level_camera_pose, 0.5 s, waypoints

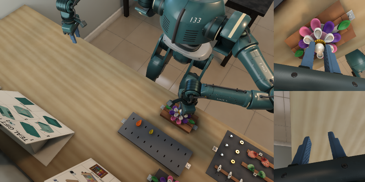R -329 804 794, -1 100 0, -24 -1 -97, 37. L 224 876 392, -1 100 0, -11 0 99, 20. Base. Camera 962, 1 87 50, 100 -1 0
R418701449499600500476499403037 L556719348499600500489500599020 B500500500

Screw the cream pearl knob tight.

L556719348499600500501500600035
